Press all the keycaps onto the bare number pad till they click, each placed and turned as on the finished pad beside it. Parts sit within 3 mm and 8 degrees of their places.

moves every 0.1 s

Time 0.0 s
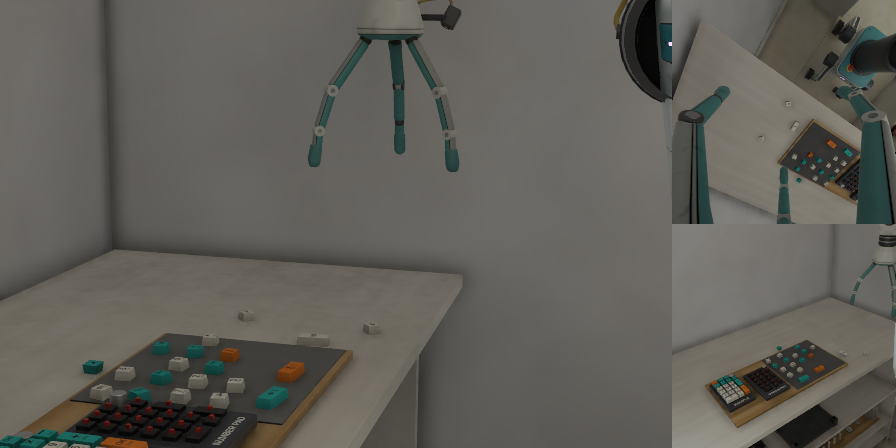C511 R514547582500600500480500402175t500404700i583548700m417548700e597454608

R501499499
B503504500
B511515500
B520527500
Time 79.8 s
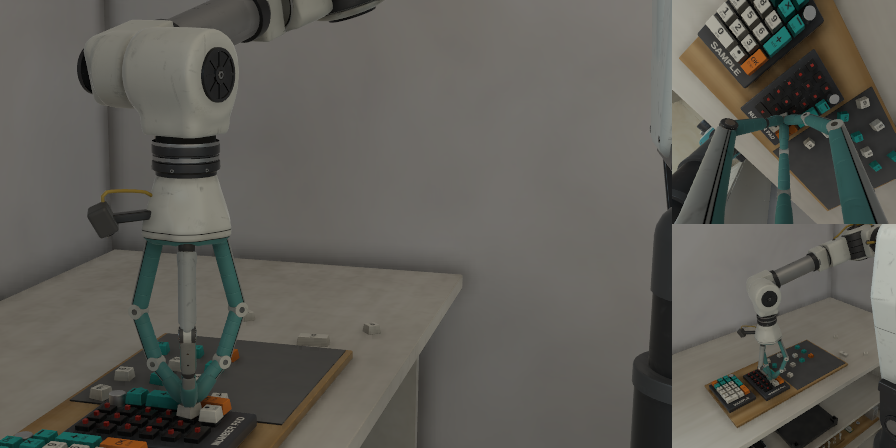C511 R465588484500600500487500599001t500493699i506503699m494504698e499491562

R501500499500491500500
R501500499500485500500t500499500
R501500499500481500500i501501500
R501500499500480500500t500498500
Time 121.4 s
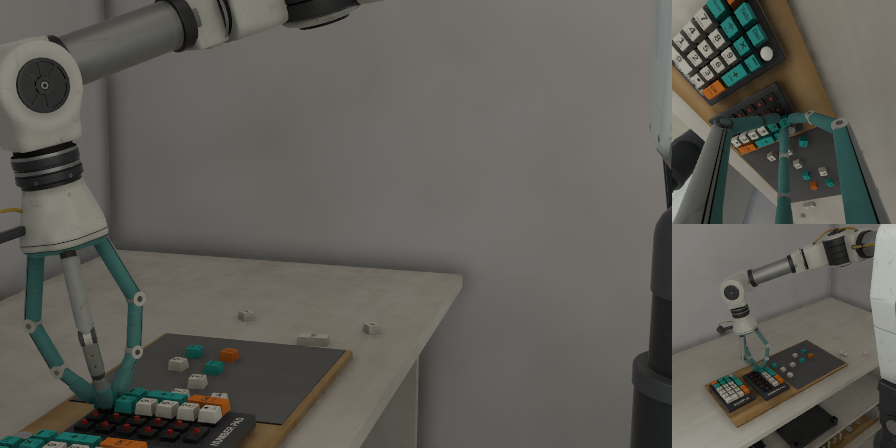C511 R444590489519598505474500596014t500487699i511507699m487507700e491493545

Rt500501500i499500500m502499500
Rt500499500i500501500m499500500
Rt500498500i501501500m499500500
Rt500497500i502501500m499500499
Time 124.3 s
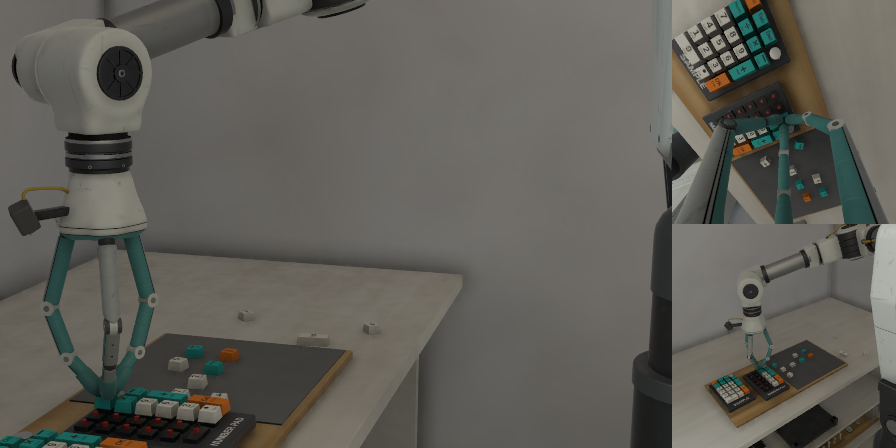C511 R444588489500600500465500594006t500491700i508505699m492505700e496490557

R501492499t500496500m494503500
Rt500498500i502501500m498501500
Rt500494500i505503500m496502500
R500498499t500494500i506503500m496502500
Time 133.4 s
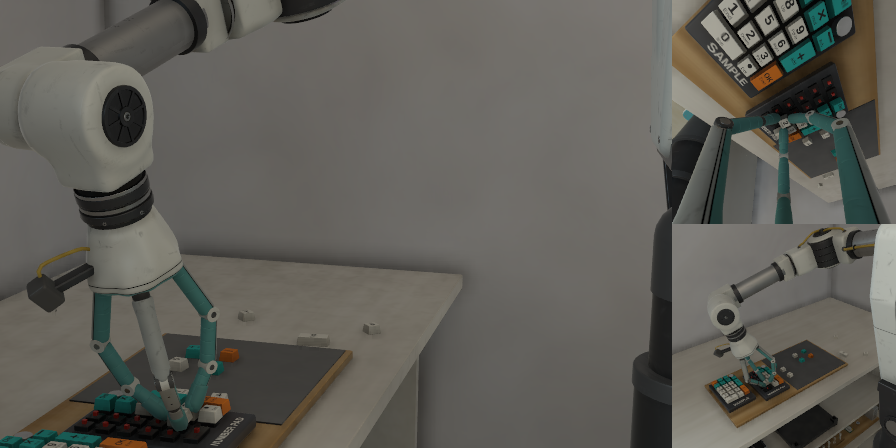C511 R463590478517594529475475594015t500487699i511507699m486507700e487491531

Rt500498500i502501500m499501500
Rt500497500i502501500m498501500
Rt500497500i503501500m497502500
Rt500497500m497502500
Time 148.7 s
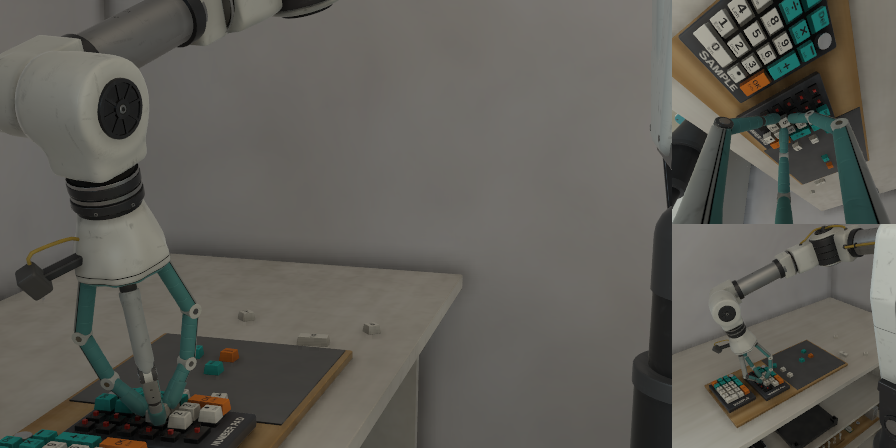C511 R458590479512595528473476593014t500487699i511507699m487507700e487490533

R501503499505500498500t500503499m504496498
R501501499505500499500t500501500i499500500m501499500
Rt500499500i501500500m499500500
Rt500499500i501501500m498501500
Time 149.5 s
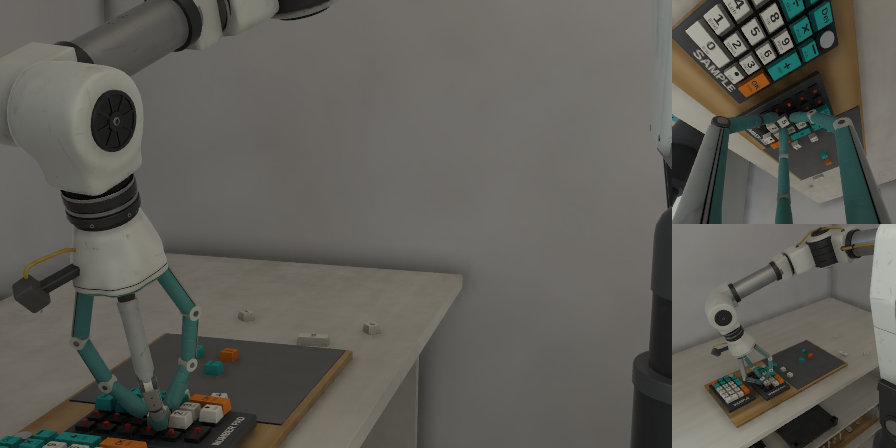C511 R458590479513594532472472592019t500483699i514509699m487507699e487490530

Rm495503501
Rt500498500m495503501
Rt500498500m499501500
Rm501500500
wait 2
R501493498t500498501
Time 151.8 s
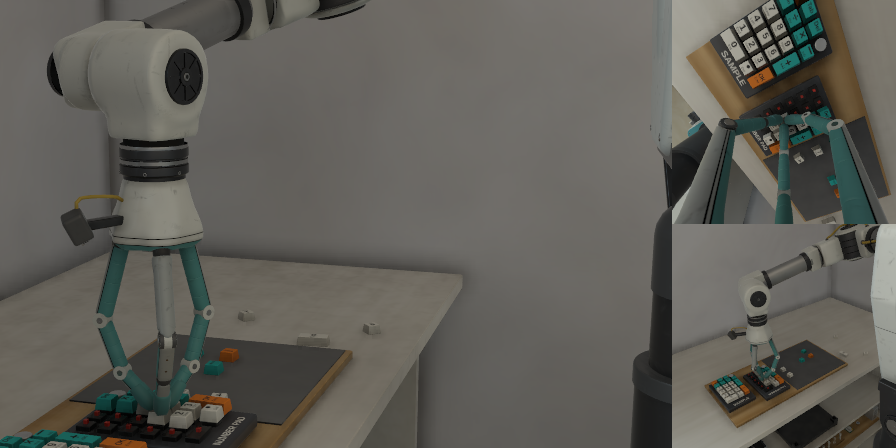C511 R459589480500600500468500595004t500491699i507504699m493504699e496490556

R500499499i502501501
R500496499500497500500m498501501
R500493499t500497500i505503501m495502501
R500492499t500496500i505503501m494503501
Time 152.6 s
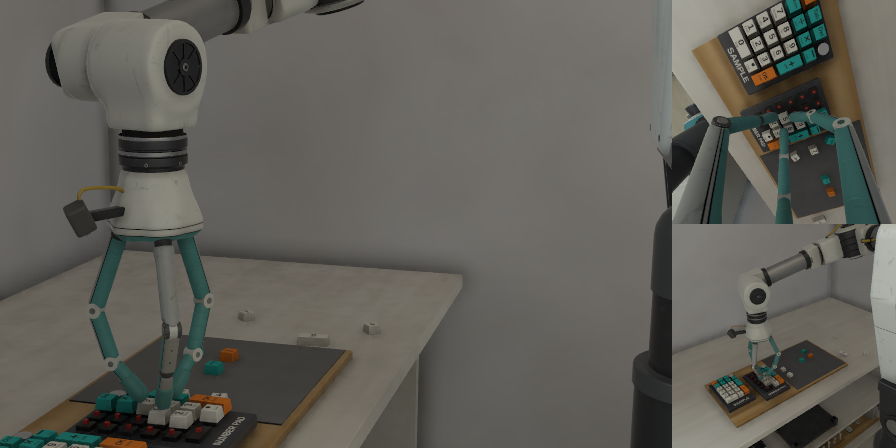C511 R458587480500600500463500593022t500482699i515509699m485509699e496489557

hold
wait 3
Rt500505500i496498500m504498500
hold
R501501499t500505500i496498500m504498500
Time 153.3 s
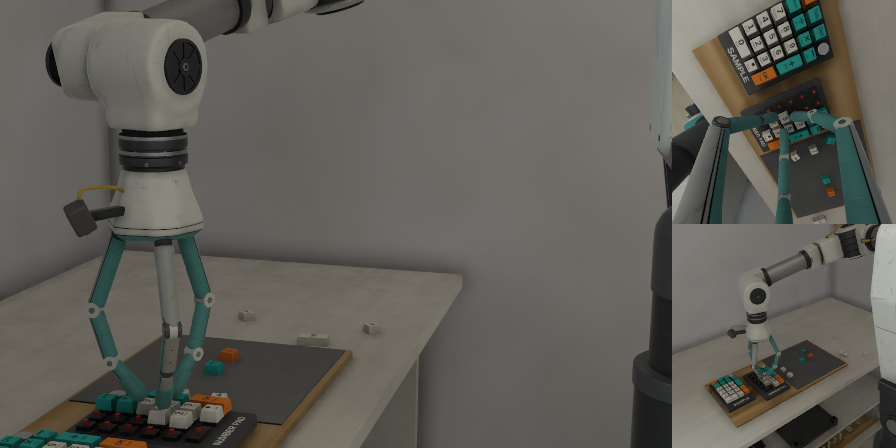C511 R458587480500600500463500593018t500485699i514508699m487508699e496489557

R501502499t500505500i496498500m504497500
R502503499t500505500i496498500m504497500
R501503499t500505500i496498500m504497500
R501506499t500505500i496497500m504498500
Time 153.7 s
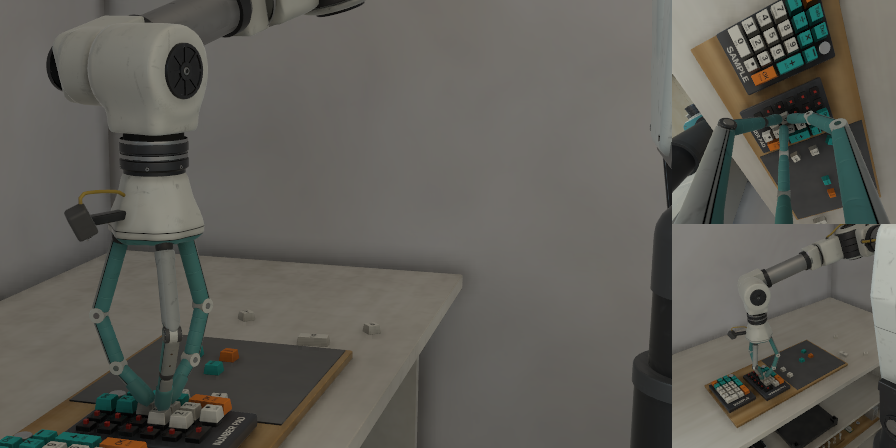C511 R459588480500600500463500593007t500491699i509506699m491505699e496489556

R501509499t500505500i496497500m504498500
R501513499t500505500i496498500m504498500
R501516500i496498500m504498500
R500517500i496497500m504497500
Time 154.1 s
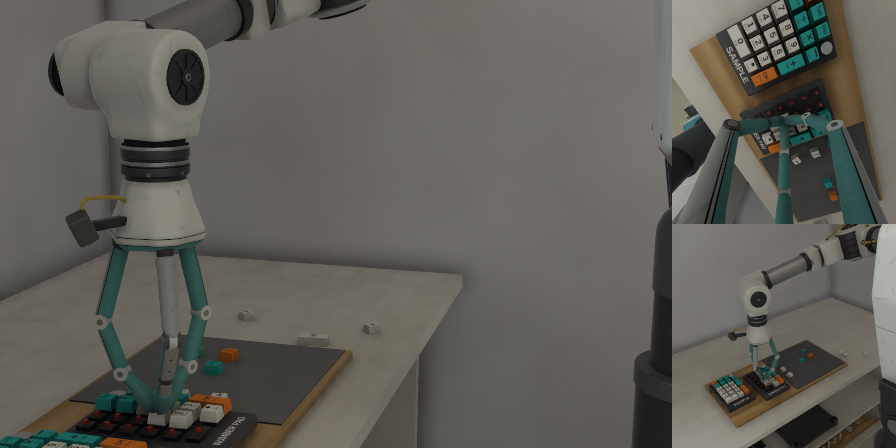C511 R459589480500600500463500593000t500495700i506505699m494504699e496490556

hold
R500516501
hold
hold
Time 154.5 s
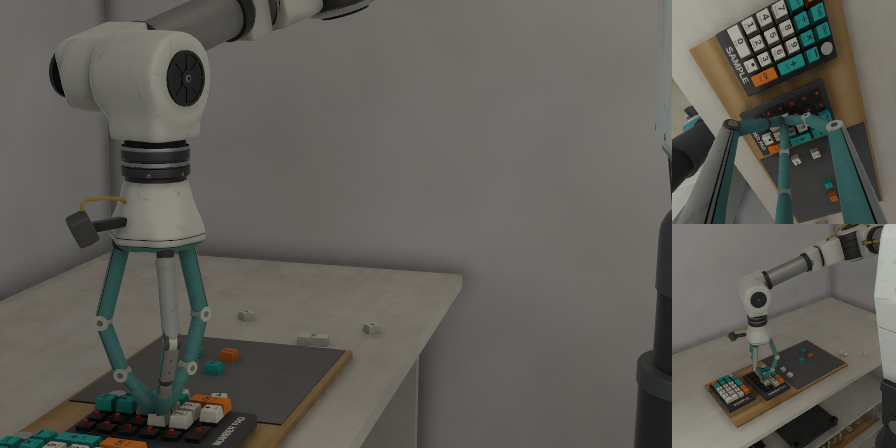C511 R459589480500600500463500593000t500495699i506505699m494504699e496490556

R501504501
R502493504t500495500i502500500m498500500
R510491518500499500500t500488500i508503500m492504500
R520492534t500482500i513507500m488507500
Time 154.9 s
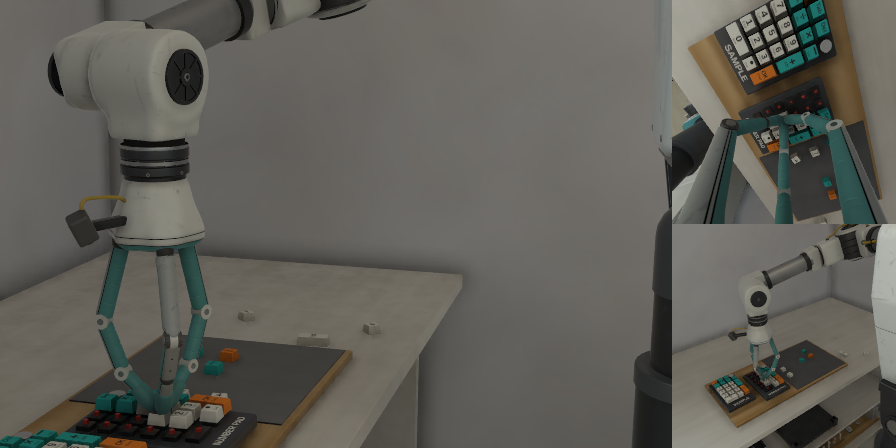C511 R459588481500600500463500593005t500490700i508504699m492504699e496490557

R530493552500498500500t500489500i509506500
R536497563500498500500t500497500i504503500m495503500e539488558
R538499569500497499500
R540500571
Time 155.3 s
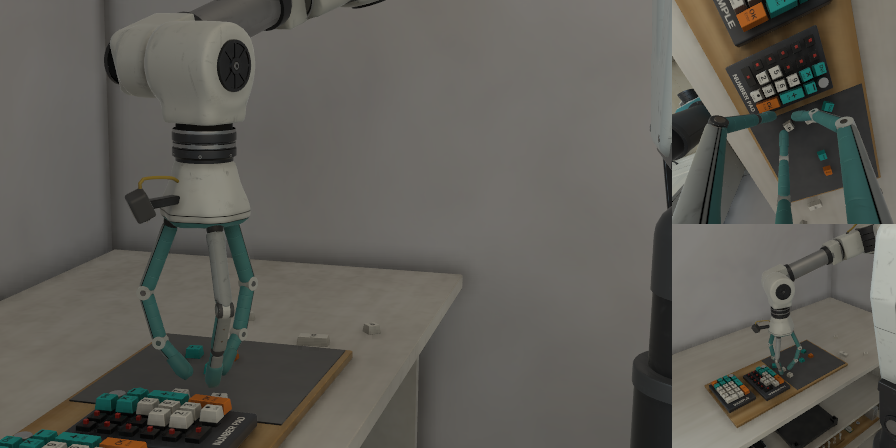C511 R469587500500600500461500592027t500480700i517510699m483510699e507486575

R540505570500497500500
R540511571
R540512570501498500500
R539508571501498499500e566492542
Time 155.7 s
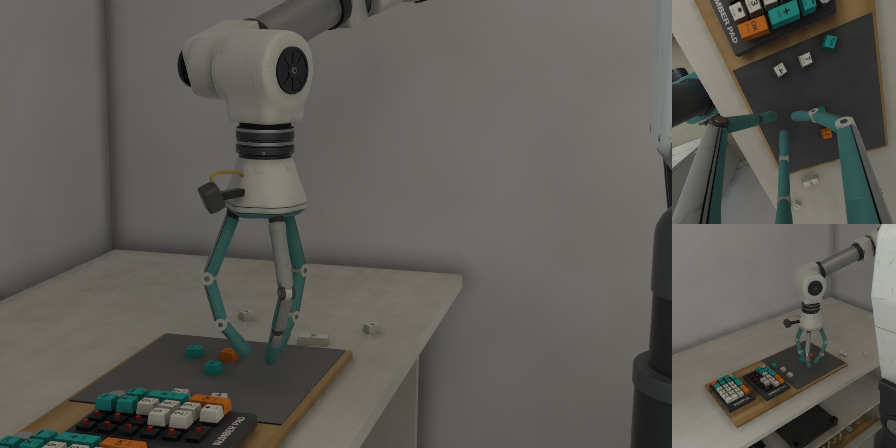C511 R481590523499600499459500591026t500480700i517510699m483510699e526484592

R540503571501497499500e570487539
R539500571
R540499570500497500500
R540499570
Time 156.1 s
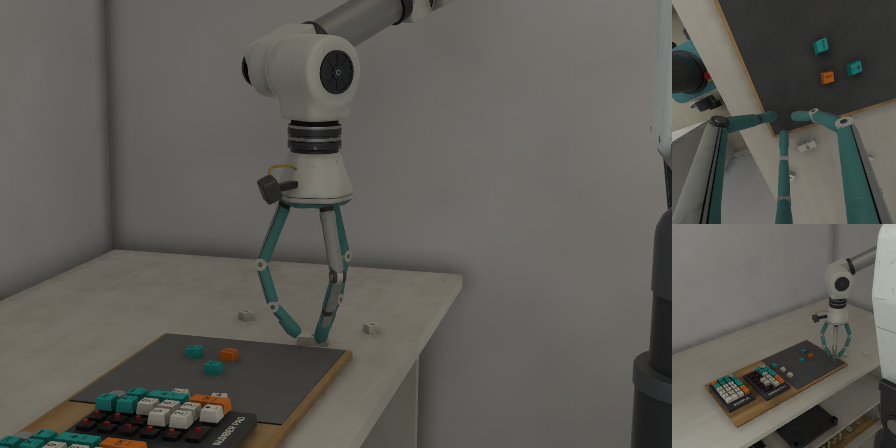C511 R493591546500600499456500590026t500480700i517510699m483510699e549481604

R540499571501498499500
R539499569501498499500
R534502561
R528505549501498500500
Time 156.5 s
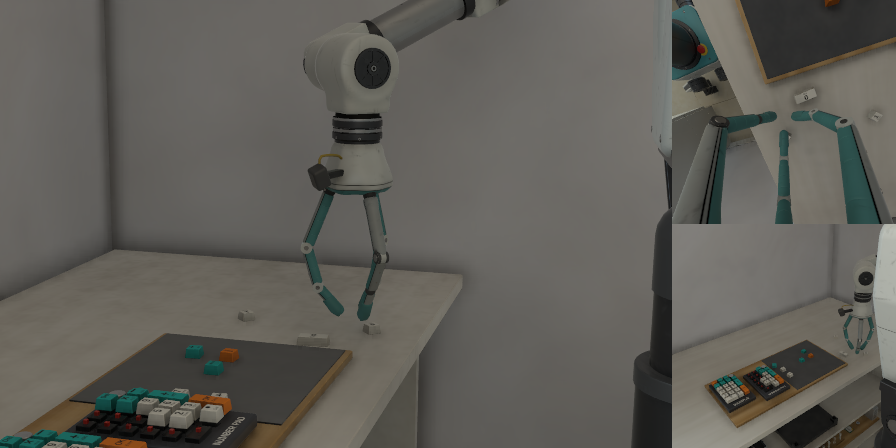C511 R505591568500600499454501589026t500480700i517510699m483510699e573478609

R518510531
R509513515
hold
R501506500
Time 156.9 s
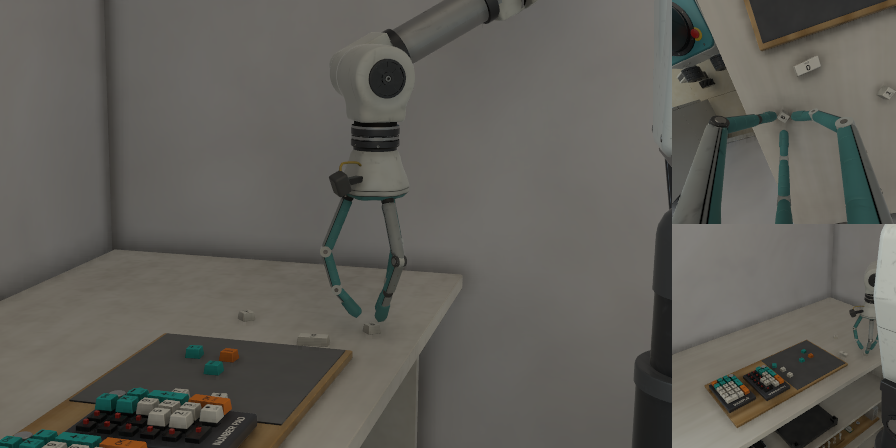C511 R510595577500600500453500588026t500480700i517510699m483510699e579478609

R501501499500500500500
hold
hold
hold
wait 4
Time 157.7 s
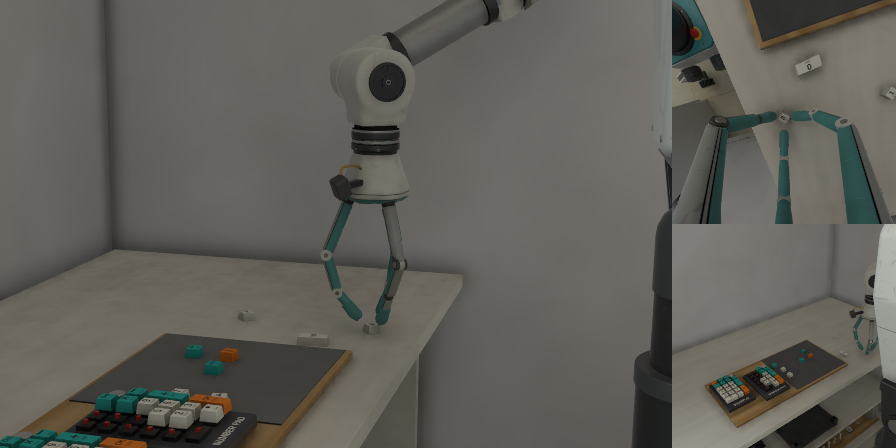C511 R510595577500600500453500588026t500480700i517510699m483510699e579478609

R500501498500501500500
R500504497500503500500
R500506497
R500506497
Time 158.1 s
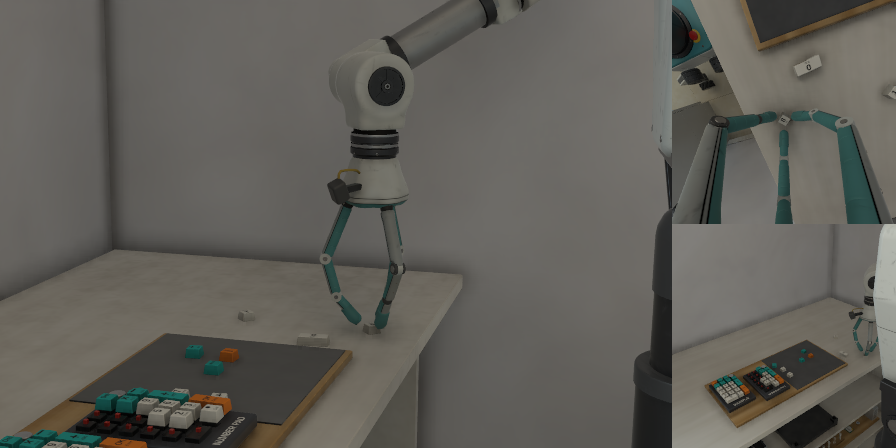C511 R509597576500600500455500589026t500480700i517510699m483510699e578478609

R501505498
R501504498
hold
hold
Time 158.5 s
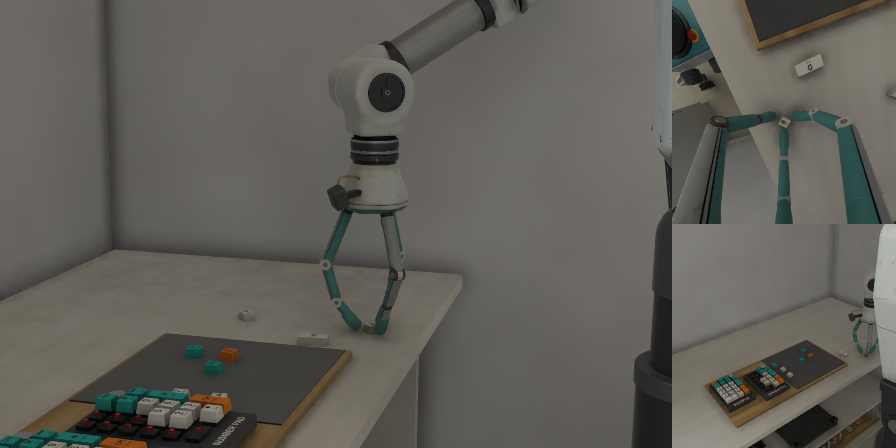C511 R510599576500600500455500589026t500480700i517510699m483510699e577479609

hold
Rt500503500i498498500m502499500
Rt500505500i496497500m504498500
Rt500505500
Rt500504500i496498500m504498500
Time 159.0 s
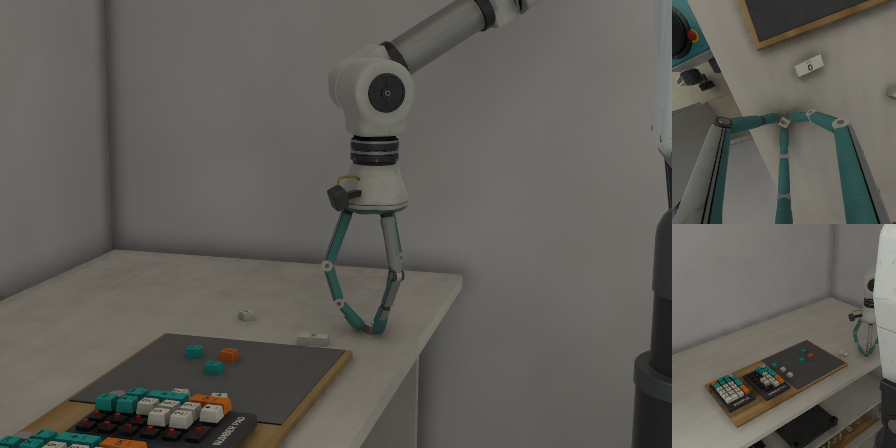C511 R510599576500600500455500589018t500486700i513507700m486508699e577479609

Rt500503499i497498499m503498499
Rt500505498i493496497m507496497
Rt500505498
Rt500505499i493497498m507496498
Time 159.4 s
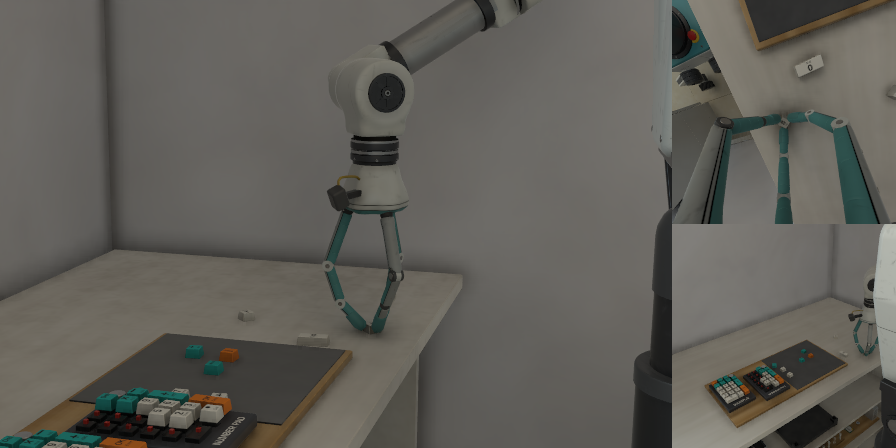C511 R510599576500600500455500589013t500488699i512506699m488507699e577479609

hold
hold
Ri493497498m507497498
hold
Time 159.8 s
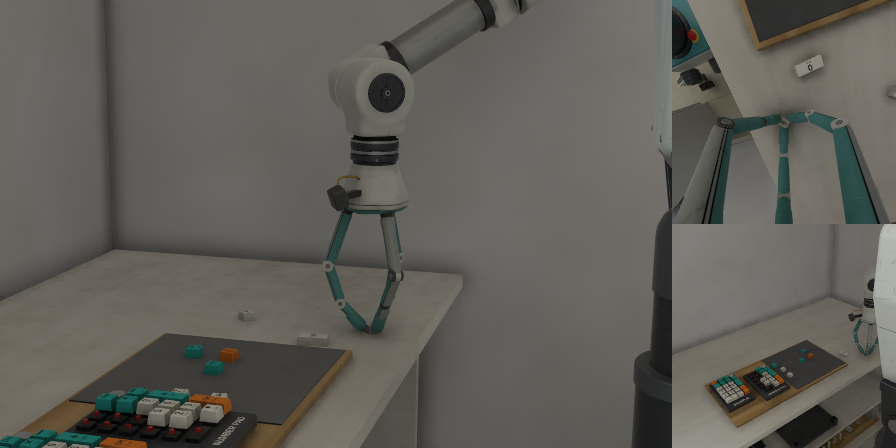C511 R510599576500600500455500589013t500489699i512506699m488507699e577479609

hold
R501483499
R499469496501502500500
R490468482502511500500
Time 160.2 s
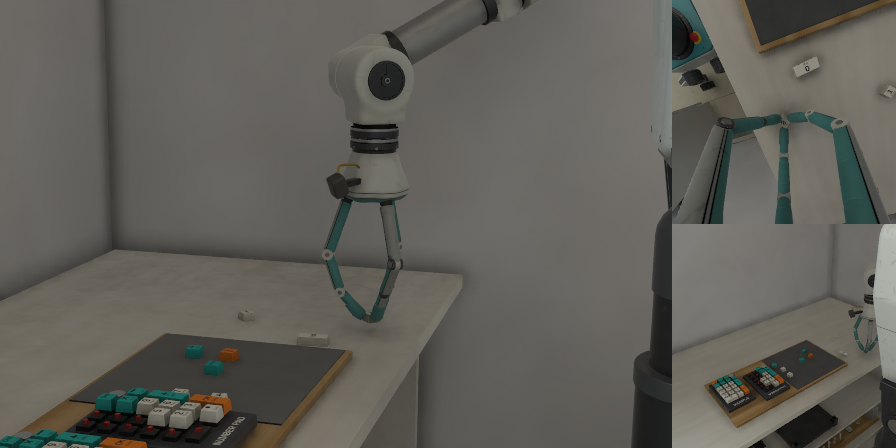C511 R509593576500600500456500590013t500489699i512506699m488507699e579478609

R481479464503523499500e468498499
R468490447505535499500e437504494
R462495435506542498500e419507488
R459496429507547499500e410511479
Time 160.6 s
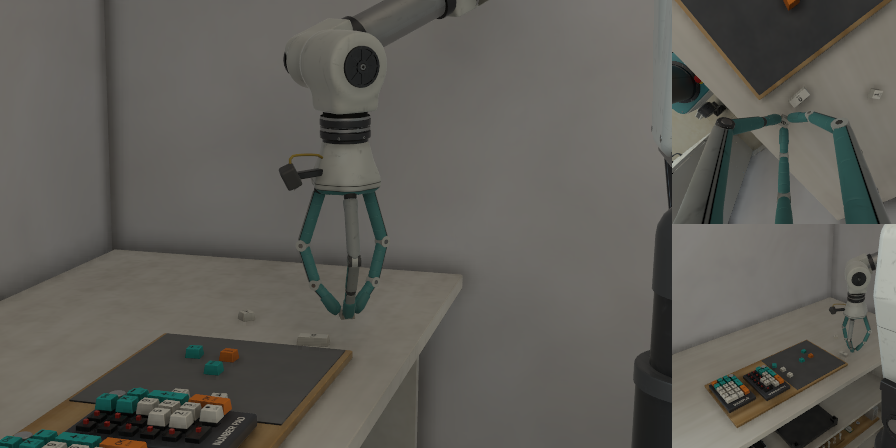C511 R500590560503600505491496600013t500489699i512506699m488507699e563478608

R458496426508549500500e409512472
R458497425508549502500
R457497425508549502500
R458497425509549503500
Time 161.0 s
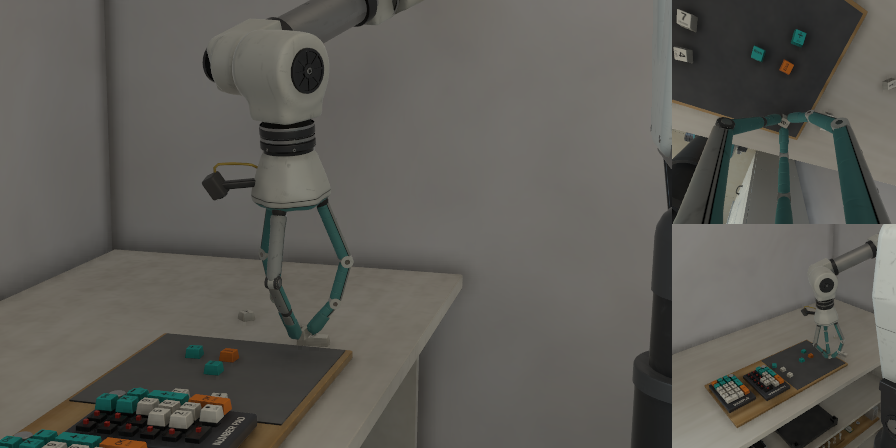C511 R486589537506599511543487589013t500489699i512506699m488507699e534483597

R458496425509549504500
R458493425510549505500e430514437
R458491426510549506500e436511432
R458491426511549507500
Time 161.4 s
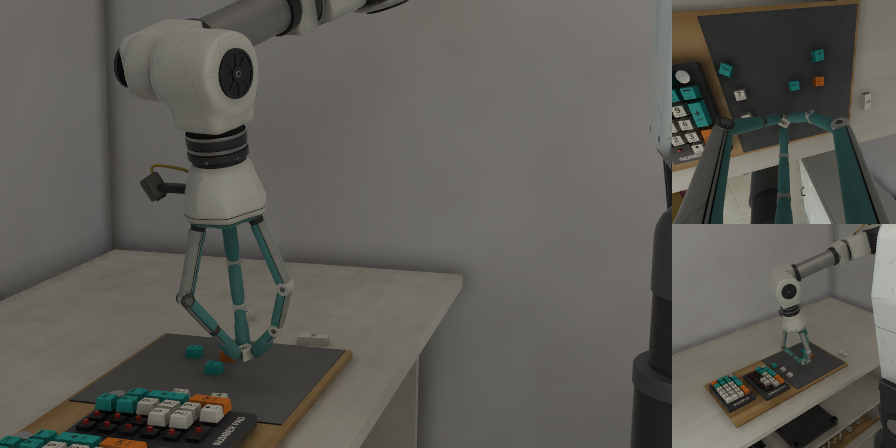C511 R472587514510598518583482552013t500489699i512506699m488507699e509488577

R458494426511548508500
R458497425511548509500
R459499427511547509500
R465501436511541508500
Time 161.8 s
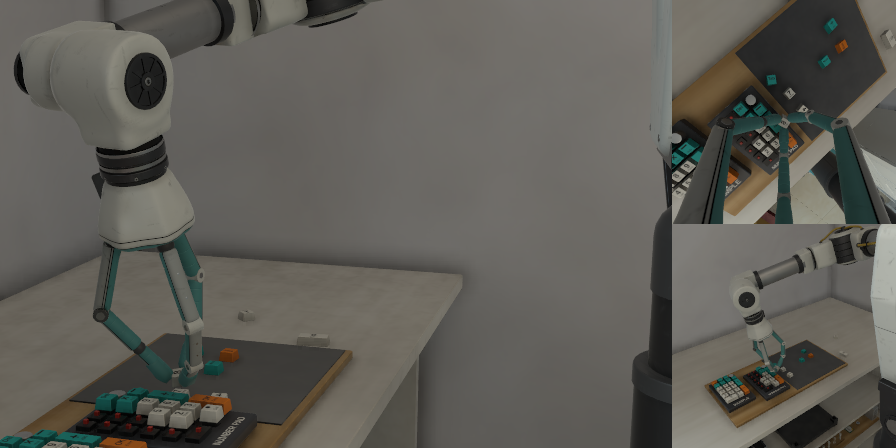C511 R459587491513596524599486501013t500489699i512506699m488507699e494492551

R472502448509533507500
R483502467506521505500
R491501483i492498498m507497498
hold
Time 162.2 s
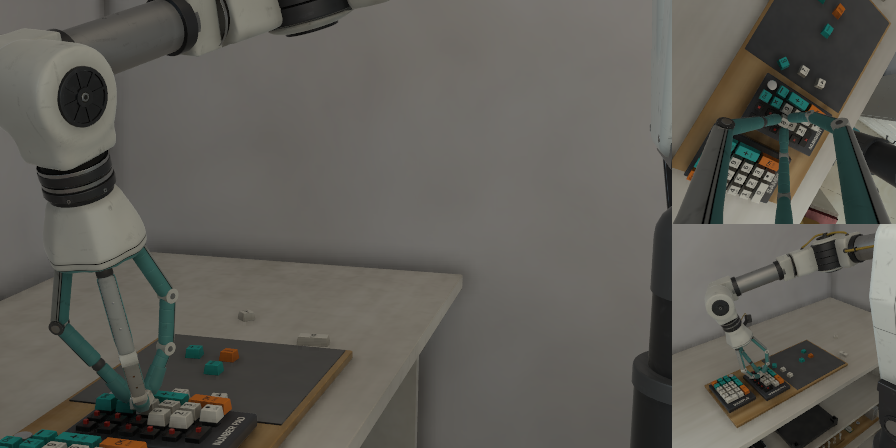C511 R453587481515595528597491477013t500489699i512507699m488507699e489494533

hold
R501499499
hold
hold
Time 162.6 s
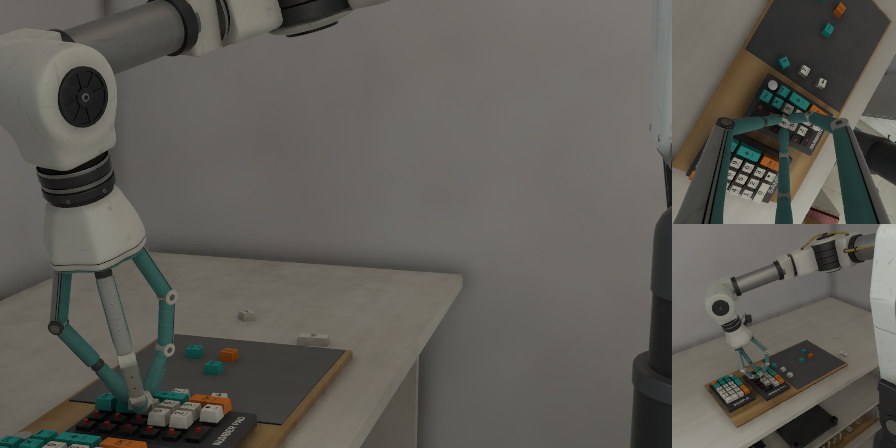C511 R453587481515595528597492477013t500489699i512507699m487507699e489494533

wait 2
R500503499501500502500t500503499m508498498
R500507498501500504500
R500509498
R500507498501500502500
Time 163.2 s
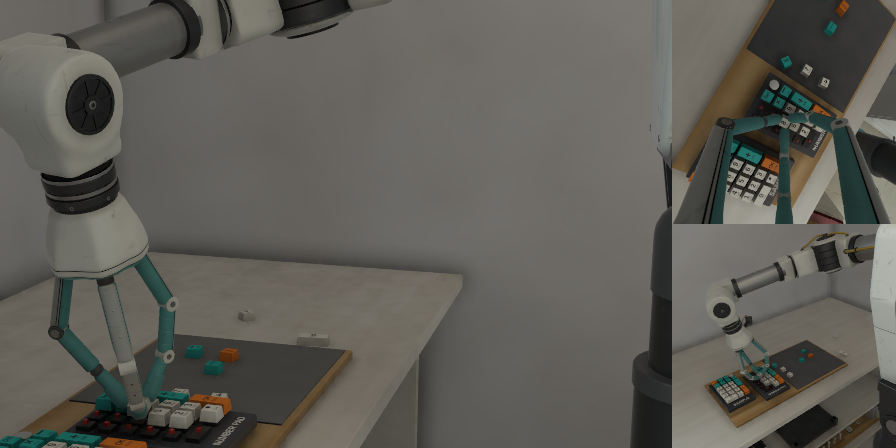C511 R453589480512595528597495476013t500489699i512507699m488508700e489495533

R500505499504500500500
R501502499507500499500t500502499i494497498m506498498
Rt500501499i498499499m502499499
R501499499504500499500t500499500i501500500m499501500
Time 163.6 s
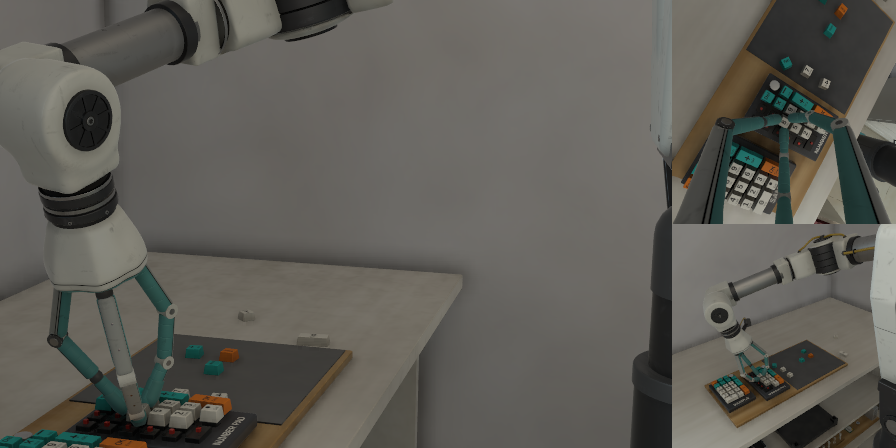C511 R453590481512594533597496476013t500489699i512507699m488507699e488495529

Rt500499500i501501500m498502500
Rt500498500i502501500
Rt500497500i502502500m497502500
Rt500496500i504503500m497502500
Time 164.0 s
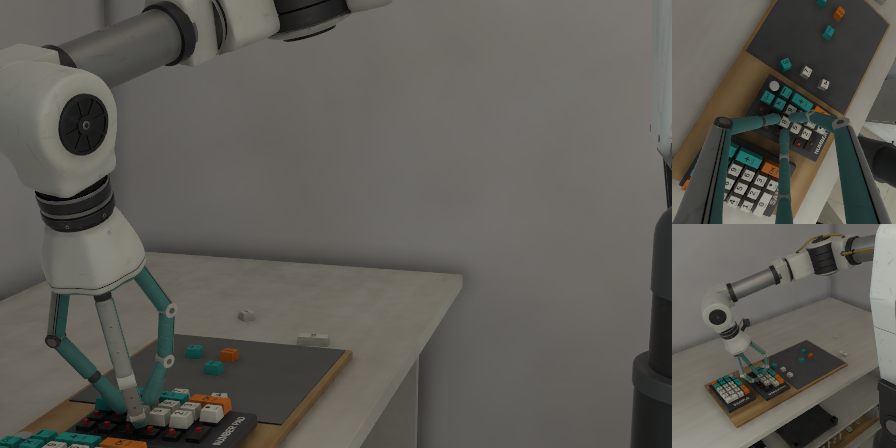C511 R453590481513593534597495476018t500487699i513508699m486509699e488495528

Ri504503500m498501500
Ri502501500
hold
hold
R501493499
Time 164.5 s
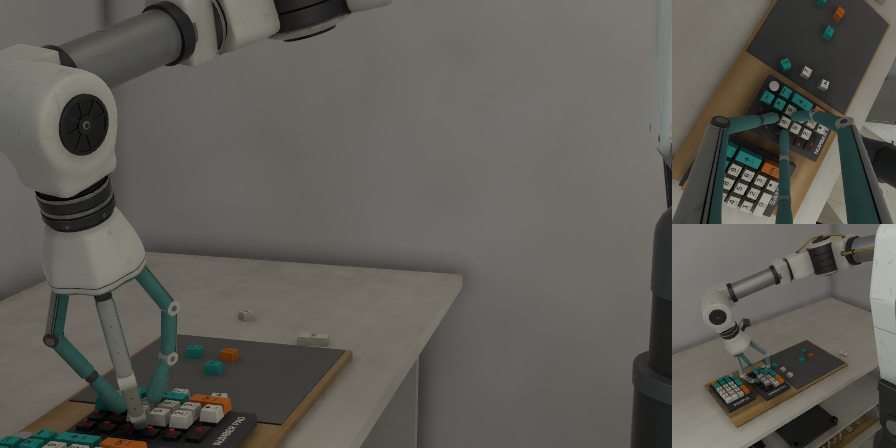C511 R453590481513593534597495476023t500484699i517510699m484510699e488495528

R501488500499500501500t500501501i498499501m501499501
R502488502491500504500t500503501i496498500m503497500
R504492505481500507500i496497500m504497500
R505496507473500510500t500505500i495497500m505497500
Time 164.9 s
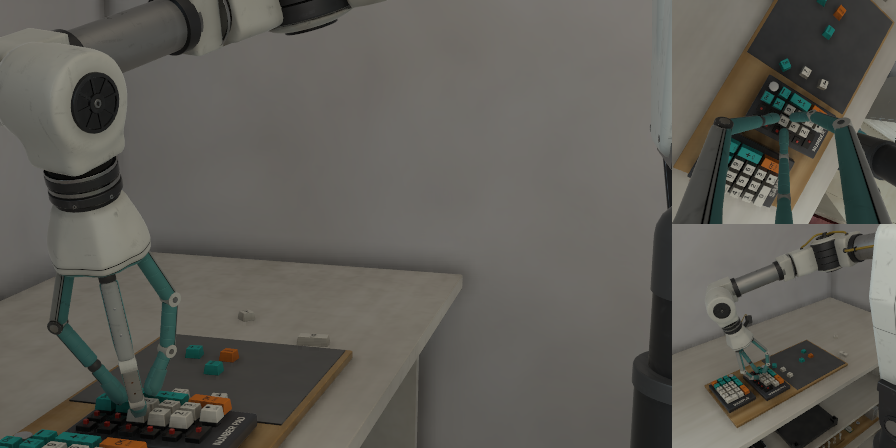C511 R453588481510596527597497476017t500486700i513508700m486508699e489494536

R505498508471500511500t500505500i496497500m504498500
R504499505478500508500t500505500i496497500m504498500
Rt500505500i495497500m505497500
R501503498495500502500t500505500i495498500
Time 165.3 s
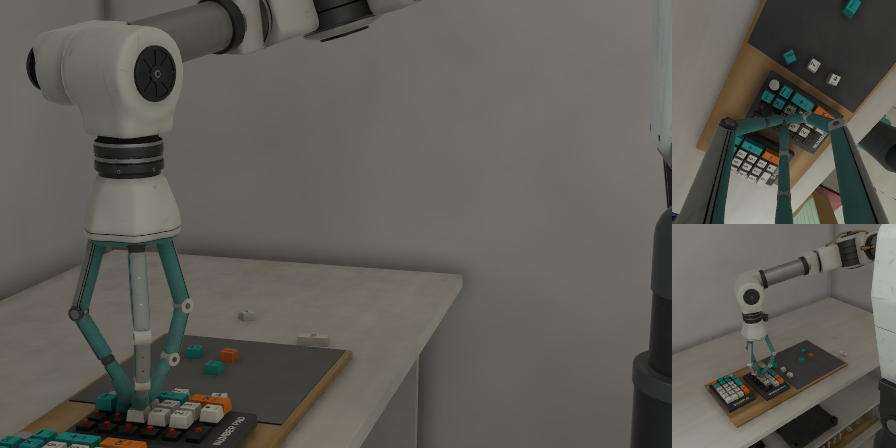C511 R453588482500600501597500477005t500492700i508504700m491505699e497496556

R501508497t500505500i495498500m504498500
R501513498i495497500m505497500
R501517499t500504498i495497498m505497498
R501518500t500509496i488493495m511493495
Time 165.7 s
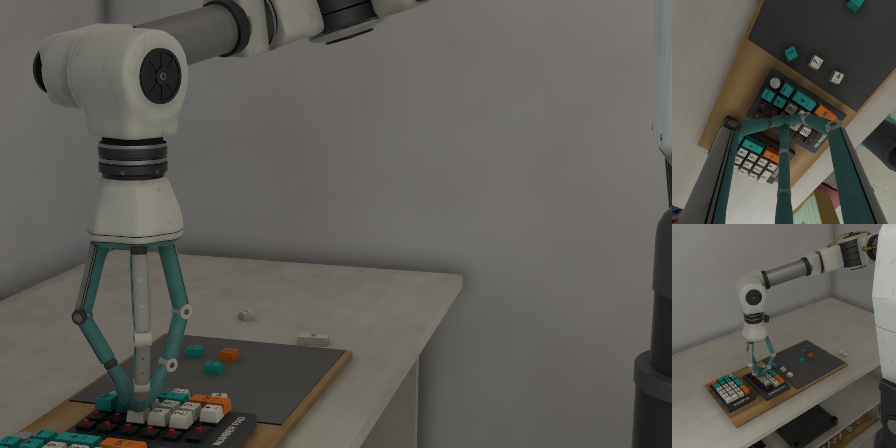C511 R453589481499600500597501477000t500495700i507503700m494504700e498497556

Rt500515494i481490492m517490492
Ri482489493m518489493
Ri482489493m517489493
hold
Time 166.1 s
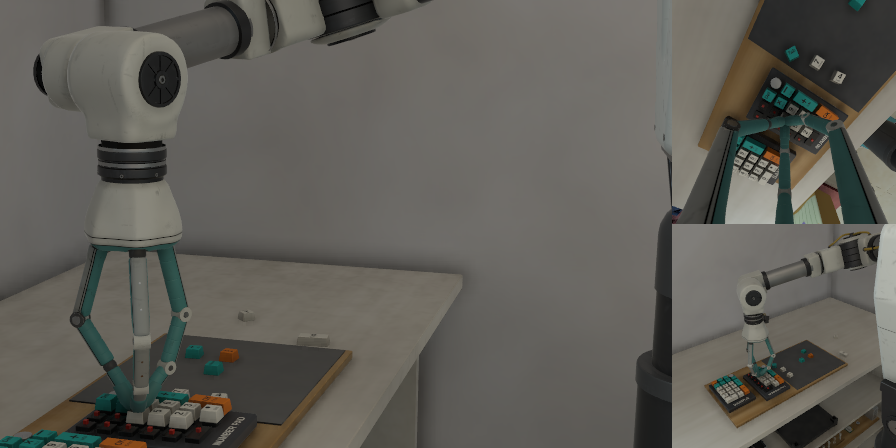C511 R453589481499600500597501477000t500497698i505503698m496504698e498498556

hold
R502503500
R503492503i483489493m516489493
R504491517501499499500t500506497i490493496m509493496
R505491534t500494499i503501499m497501499
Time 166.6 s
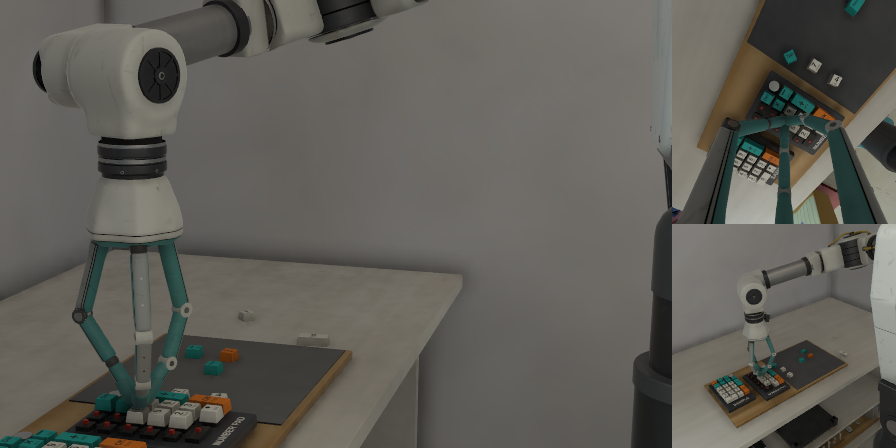C511 R453588484500600500597500477000t500495699i505503699m495503699e498497557

R505494551500498500500t500486501i511506501m489506501
R506497562500498500500t500486501i512507501m488507501
R506499568500498500500
R507500570500498500500
